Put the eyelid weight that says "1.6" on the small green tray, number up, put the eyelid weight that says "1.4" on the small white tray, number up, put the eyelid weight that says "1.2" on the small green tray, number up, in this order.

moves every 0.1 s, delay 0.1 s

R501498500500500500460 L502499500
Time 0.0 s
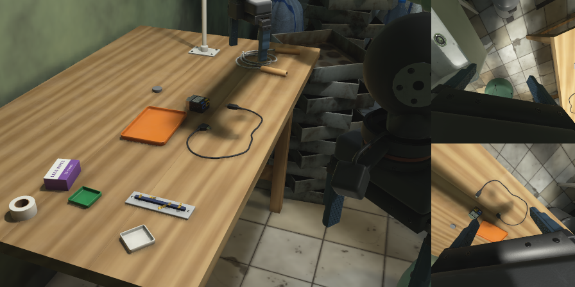C532 R521595510500600500552500415110e576559623 L544589340500600500448500585110e666548306

R499499495500505500460
R494502488500513500460
R489505480500518500460
R484507473500520500460 L501499499
R481508468500521501460
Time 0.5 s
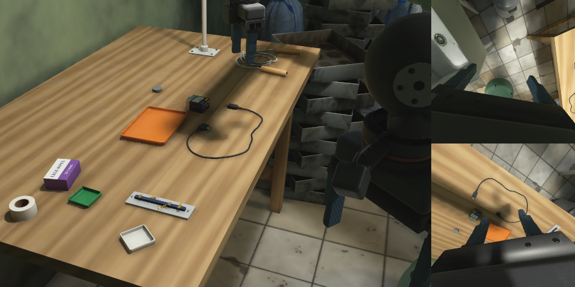C532 R516598503501600500531500405043e570558616 L544589340500600500448500585110e666548306

R481508468500520501470
R481508468500520500500e474498467
R481508468500520500500e475497466
R481509468500520501500e476497465 L502498500
R481510468500520501500
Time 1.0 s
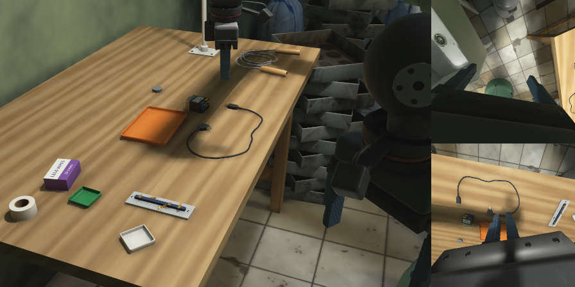C532 R505603486501600500495500400013e558557601 L544589340500600500448500585110e666549306

R481509469500520501500
R481511468500520501500
R481512469500520501500
R482512470500520500500
R482512469499520500500
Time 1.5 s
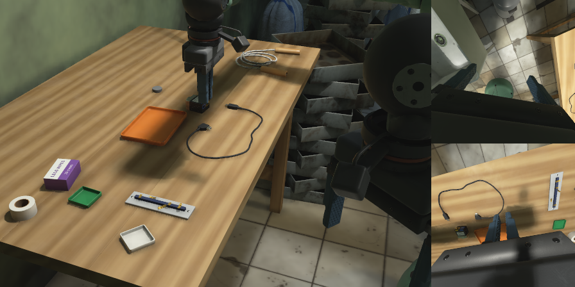C532 R494610470501600501459501409013e548558585 L544589340500600500448500585110e666548306

R482513469499520501500
R482514470500520501500e484503460
R481515470500520501500
R482515471500520501500
R483518472500520501500
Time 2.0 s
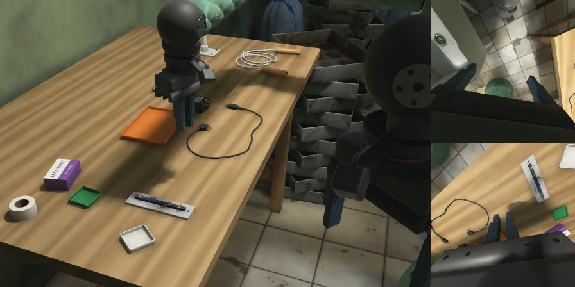C532 R484619454501600500429501430013e542559568 L544589340500600500448500585110e666549306

R484520473500520501500
R485523474500520501500
R488524478500520500500
R491523483499520501500
R494521489499520501500
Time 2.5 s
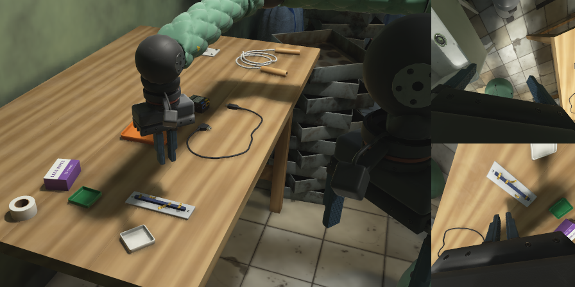C532 R476631442501600500408501460013e538565553 L544589340500600500448500585110e666549306

R497516494500520501500
R500512497500520500500
R501508498500520500500
R501504499500516500500
R501500500500509501500
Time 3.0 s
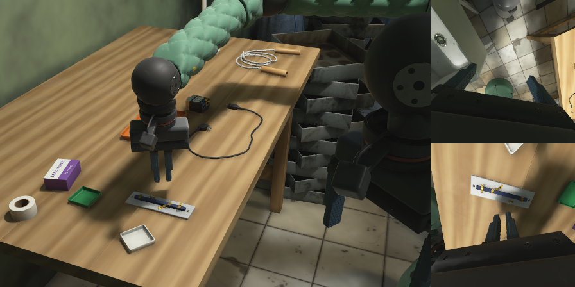C532 R475638440501600500400501493013e537568550 L544589340500600500448500585110e666549306

R501499500500504501500
hold
hold
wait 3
R502496500
hold
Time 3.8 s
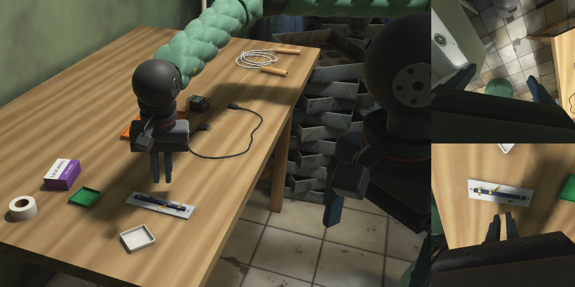C532 R475638440500600500400500497013e537568551 L544589340500600500448500585110e666549306

hold
R502498500
hold
R501497499500501500512
R501496494500505500500e497500483
R501494487500509500500
R501496476500512500500
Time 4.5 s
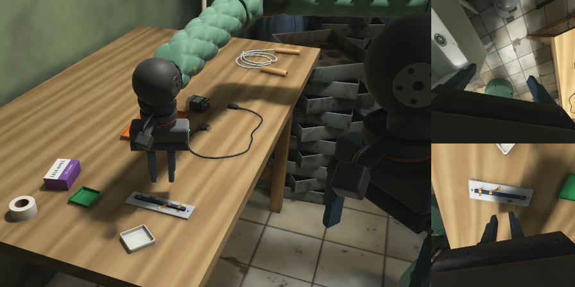C532 R475637438500600500400500502025e537566548 L544589340500600500448500585110e666547306

R501502469500513500500
R500504470500513500500
R501505477500513500500
R501505485500513501500
R501504492500512501500
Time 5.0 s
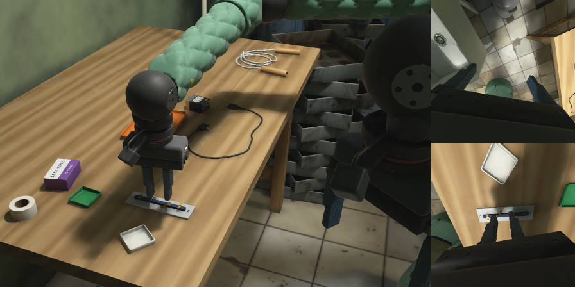C532 R475639425501600500403501525025e535569536 L544589340500600500448500585110e666547306

R501502496500508500500
R501501498500505500500 L501498500
hold
hold
hold
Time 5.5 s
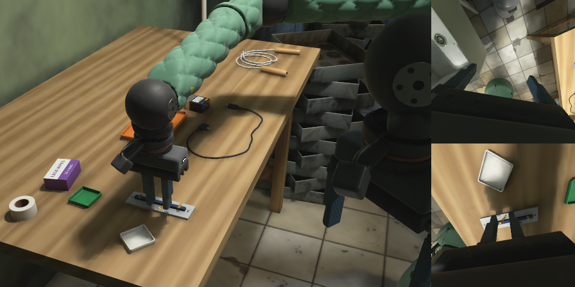C532 R475641424500600500406500535025e535569535 L544589340500600500448500585110e666547306

hold
R501498500
R503499498
R508501494 L502499500
R511502491
R511503492
R509504495
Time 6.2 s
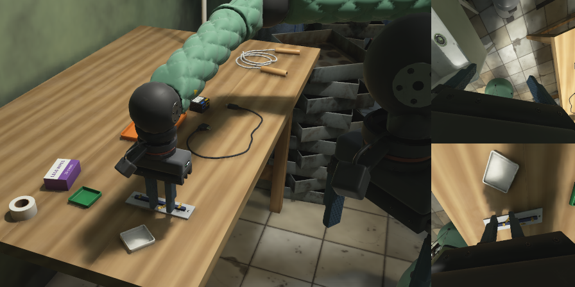C532 R477642421500600500406500535025e535570534 L544589340500600500448500585110e666547306

R506505498
R503504499
R502503500
R501501501
R499500502
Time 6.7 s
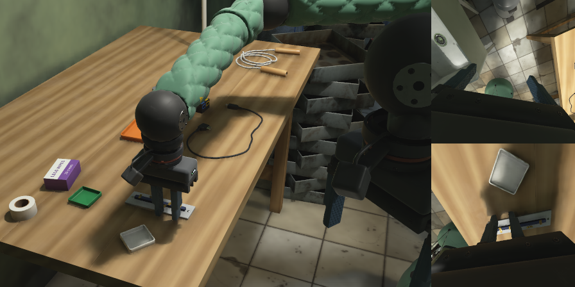C532 R479645420500600500406500535025e535571533 L544589340500600500448500585110e666547306

R497498502
R496498503
R497498504
R498499504
R498498504
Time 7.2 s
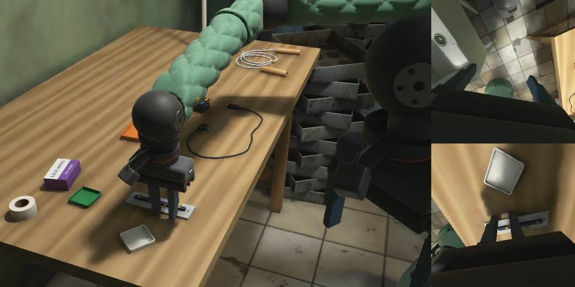C532 R477645422500600500406500535025e535571534 L544589340500600500448500585110e666547306

R498498505
R498498504
R497498503
R497498501
R497497501
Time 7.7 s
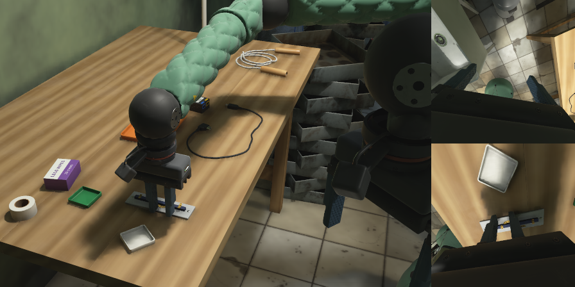C532 R475645424500600500406500535025e535571535 L544589340500600500448500585110e666547306

R498497500
R499497500
hold
hold
R500498501
R499498502
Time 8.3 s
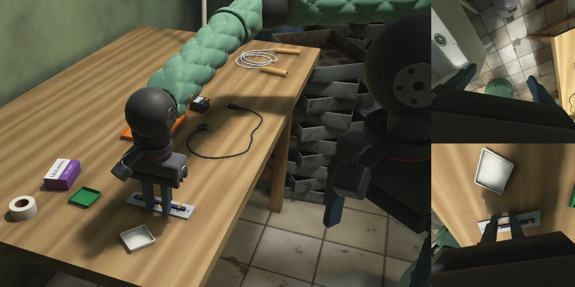C532 R474645424500600500406500535025e535571534 L544589340500600500448500585110e666547306

R500498503
R502498504
R503498504
R502498503
R502500501
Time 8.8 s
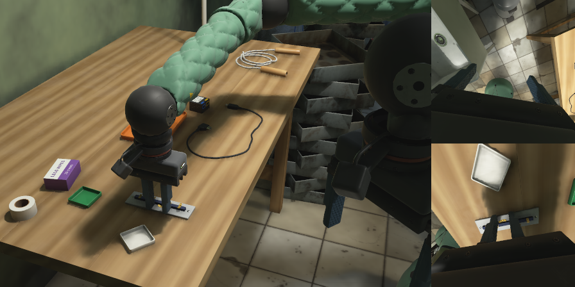C532 R474645425500600500406500535025e535571536 L544589340500600500448500585110e666547306

R502501500500500500497
hold
R501500500
R501500500500500500497
hold
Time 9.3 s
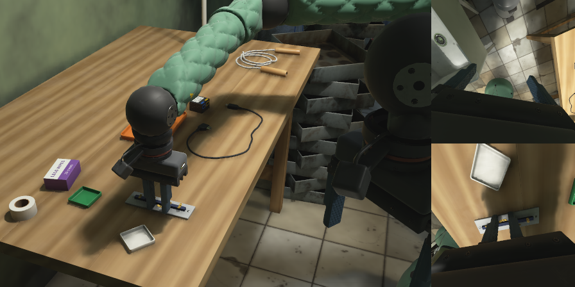C532 R474645426500600500406500535020e536571536 L544589340500600500448500585110e666547306

R502500499500500500497
hold
R502500499500500500497
hold
R502500500500500500497
L501498500
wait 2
R501493498
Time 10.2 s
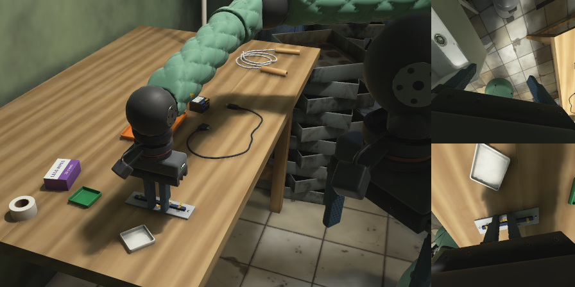C532 R474645426500600500407500535017e536571536 L544589340500600500448500585110e666547306

R500487496
R494484499
R487485504500501500500
R476488509
R467490511500501500500
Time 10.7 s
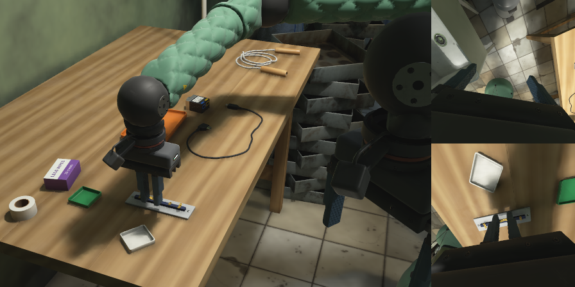C532 R468639426500600500407500536017e535569534 L544589340500600500448500585110e666547306

R460493513500502500500
R457495514
R457498514500501501500
R458500515500501501500
R465501513500502501500
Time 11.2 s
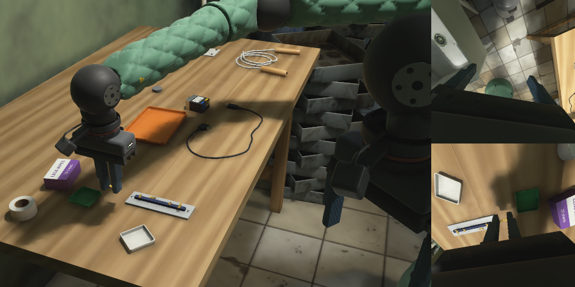C532 R445639434501600500408501538017e535570524 L544589340500600500448500585110e666547306

R473503510
R482504507
R490504504501501501500
R496503502
R500501501500501501500
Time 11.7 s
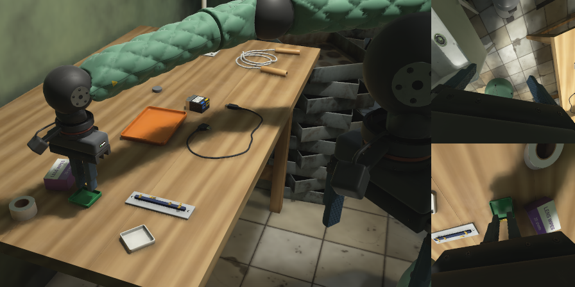C532 R436641437501600500409501541017e536572516 L544589340500600500448500585110e666547306

R501499501
hold
hold
hold
R501502498
R501506497
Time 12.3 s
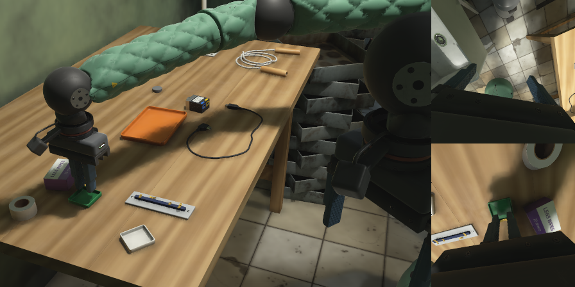C532 R436642437500600500409500541017e536572516 L544589340500600500448500585110e666547306

R502508498
R502506500
R502503500
R502501500500500500504
hold
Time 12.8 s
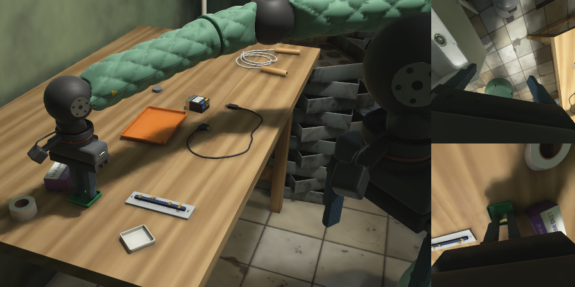C532 R435646436500600500409500541017e536574515 L544589340500600500448500585110e666547306

hold
hold
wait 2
R502491500
R503484500500500500497
R508482499500499500500
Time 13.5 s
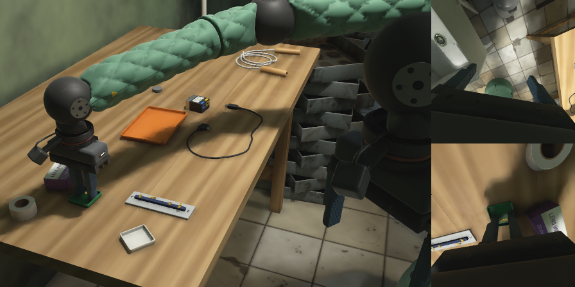C532 R435644436500600500409500541021e536573515 L544589340500600500448500585110e666547306

R516485497500498500497
R528488495500498500497
R538490493500498500500
R544492492500497500497
R546494491500497500500e500498514
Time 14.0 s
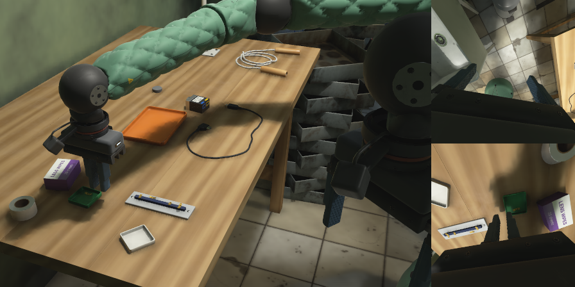C532 R448639434500600500407500538012e535570529 L544589340500600500448500585110e666547306

R547496490500497499500
R548496489500498499500
R548499490500498499500
R546500491500497500500
R540501492500497500500
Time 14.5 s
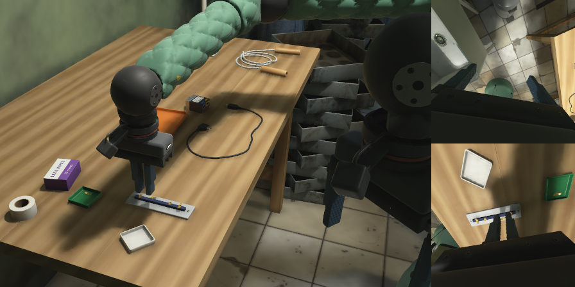C532 R472638429500600500406500533012e536568540 L544589340500600500448500585110e666547306

R532502493500497499500
R522504495
R514504497500498499500
R507503499
R504501499500499500500
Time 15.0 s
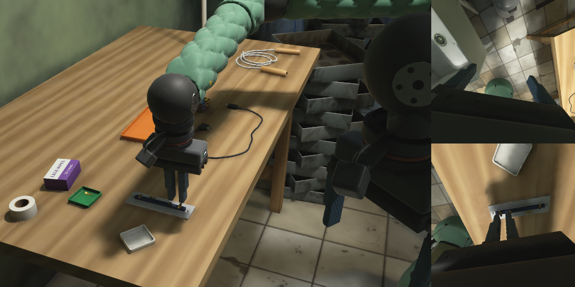C532 R484640426500600500404500529012e536569542 L544589340500600500448500585110e666547306

hold
hold
hold
R502502500e499511491 Le493509504
R502505500500499500500
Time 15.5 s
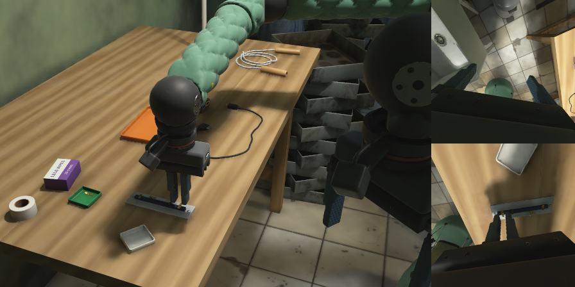C532 R485641426500600500404500529012e536570542 L544589340500600500448500585110e666548306

R502506500
R501503500
hold
hold
R501499500500500500497
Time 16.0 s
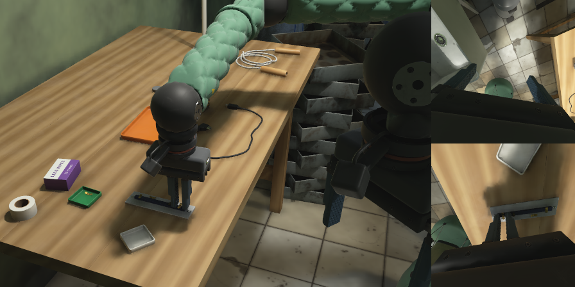C532 R485644426500600500404500528012e536572542 L544589340500600500448500585110e666548306

hold
hold
hold
R502499499500500500497
hold
hold
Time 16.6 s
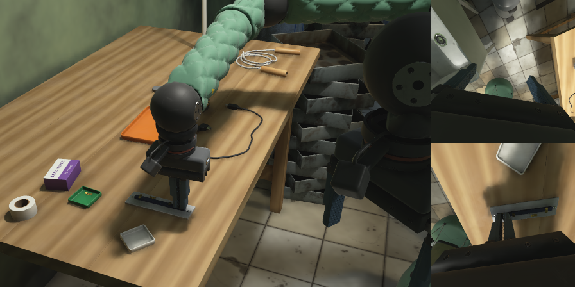C532 R485644426500600500404500528005e536572542 L544589340500600500448500585110e666548306

hold
R501494500
R500489499
R497485495
R493486490
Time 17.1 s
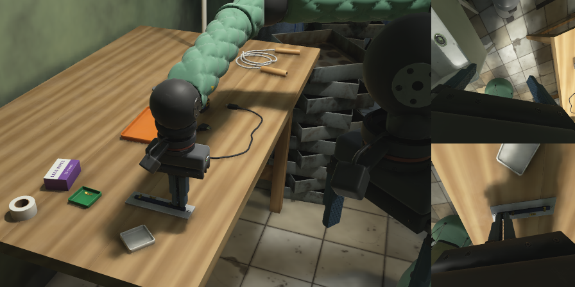C532 R484641426500600500404500528005e536571541 L544589340500600500448500585110e666548306

R485488481
R477491473
R473495468
R473499468
R477502473 L502499500
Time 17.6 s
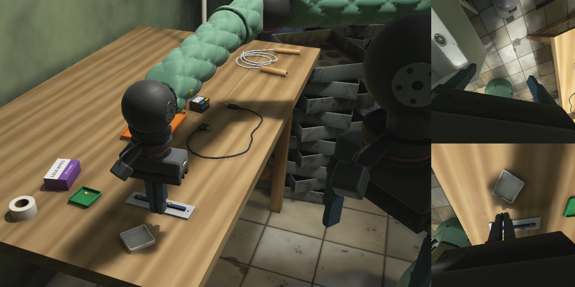C532 R472638412501600500404501528005e535571523 L544589340500600500448500585110e666548306

R482504479
R488505487
R494506492
R497504497 L501498501
R500502499500500501500
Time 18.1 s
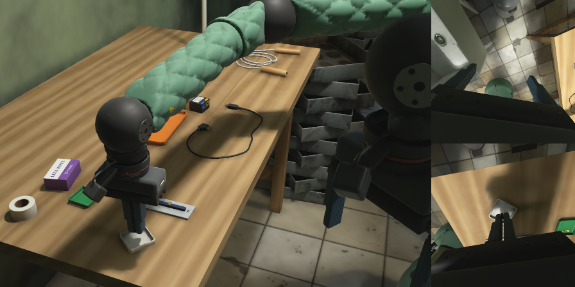C532 R466641405501600500404501528005e536572512 L544589340500600500448500585110e666548306

hold
hold
hold
L501498500
hold
hold
R501498501
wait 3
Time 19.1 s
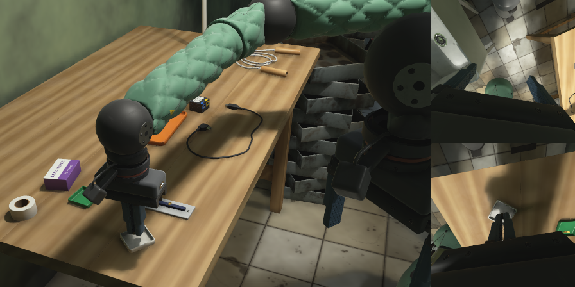C532 R466642405500600500404500528005e536572512 L544589340500600500448500585110e666548306

R501503501
R501507500
R501508500
R501506500
R501503501
R501502500500500500510
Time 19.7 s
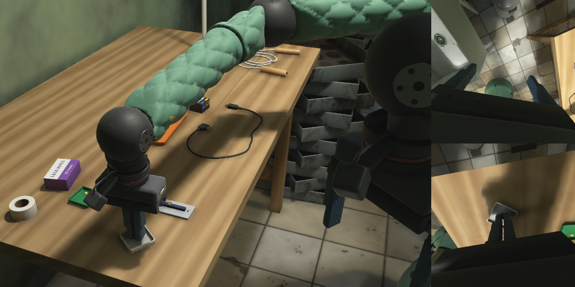C532 R466646405500600500404500528005e536574511 L544589340500600500448500585110e666548306

R501500500500500500505
R501499500
hold
L501499501
hold
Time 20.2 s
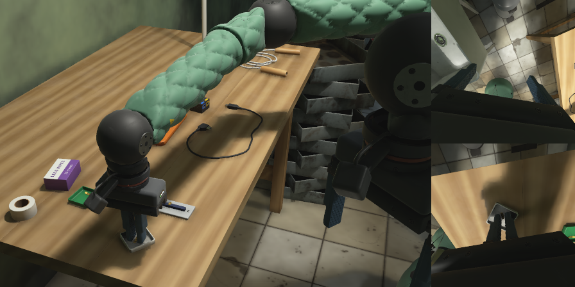C532 R466646405500600500404500528010e536575511 L544589340500600500448500585110e666548306

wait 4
R502498500
hold
R501498500
hold
hold
R501491501
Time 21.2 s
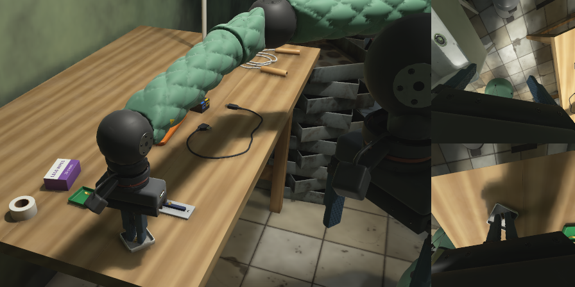C532 R466646405500600500404500528010e536575511 L544589340500600500448500585110e666548306

R501484502500500500510
R502481507500501500500
R504484514500502500500
R505488527
R506491538500502500500
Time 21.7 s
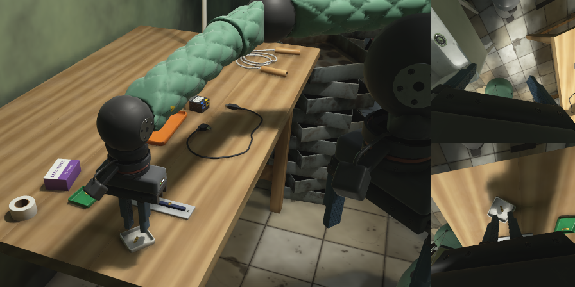C532 R467640409500600500404500530020e535571518 L544589340500600500448500585110e666548306

R507494546500502500500
R508497546500502500500e501500538
R507500539500502500500
R505502530500502499500
R504504520500502499500 L501498499
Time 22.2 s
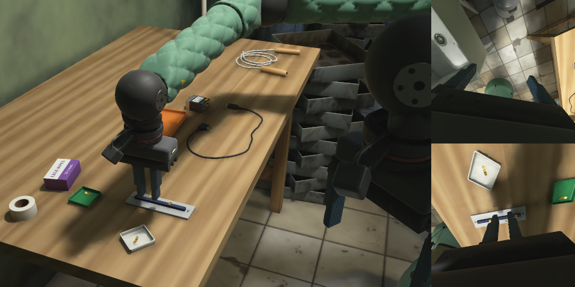C532 R470639430499600500405499533020e536570541 L544589340500600500448500585110e666549306

R504506512
R503504505500501500500
R501501503
hold
hold
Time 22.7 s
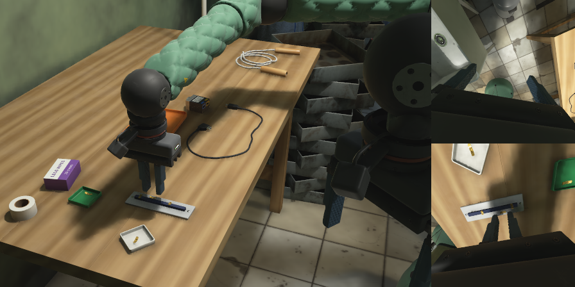C532 R470641435500600500406500535020e536571544 L544589340500600500448500585110e666549306

L501498500
hold
hold
L502499500
hold
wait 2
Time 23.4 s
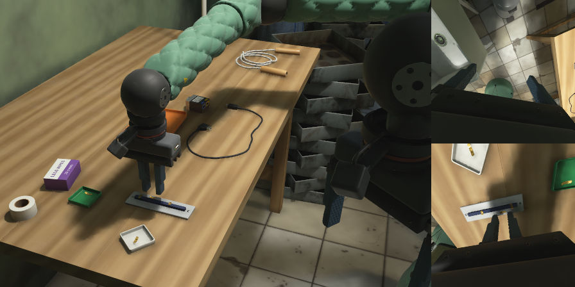C532 R470641435500600500406500535020e536571544 L544589340500600500448500585110e666549306

R501501500
R502505501
R502507501
R501506500
R501504499
R502502499
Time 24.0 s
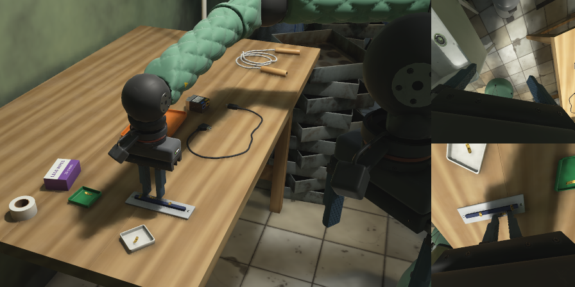C532 R470644435500600500406500535020e536573544 L544589340500600500448500585110e666549306

R502500500
R501499500
R501499500500501500497
hold
hold
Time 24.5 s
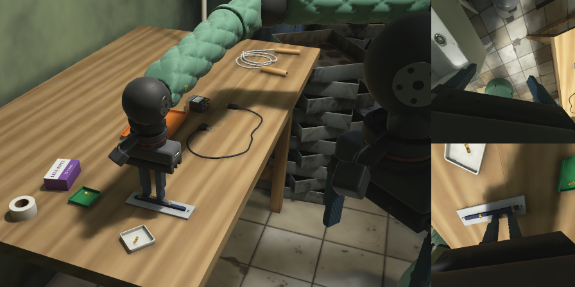C532 R470645435500600500406500535017e536573544 L544589340500600500448500585110e666549306

R501499500500499500497
hold
R501499500500500500497
hold
R502499500500500500497
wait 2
R502493501
R502488502
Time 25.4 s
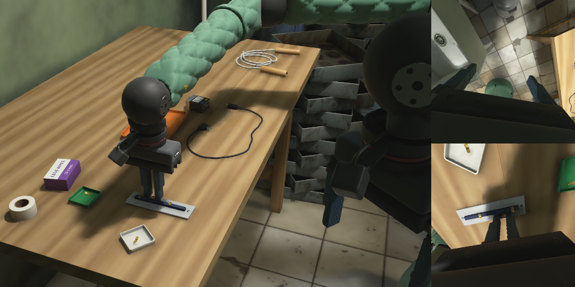C532 R470645435500600500406500535014e536573544 L544589340500600500448500585110e666549306

R496484501500501500497
R489485500
R477488498500502501500
R467490498
R462493497500502501500
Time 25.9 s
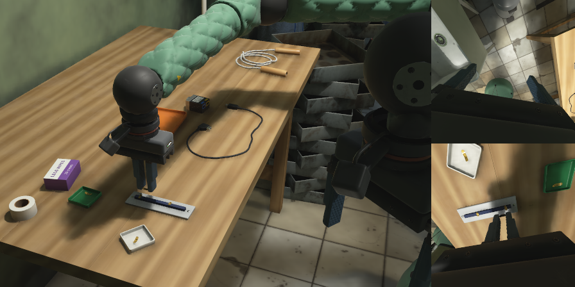C532 R463639435500600500407500537014e536571539 L544589340500600500448500585110e666549306

R459494497
R458497498500501502500
R460499498500501502500
R467502498500502502500
R474503498
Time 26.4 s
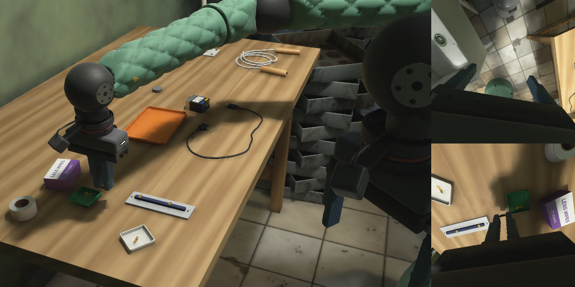C532 R442639434499600499408499539014e535572521 L544589340500600500448500585110e666549306

R483504500500502501500
R491504500
R497503501500501501500
R500501500
hold
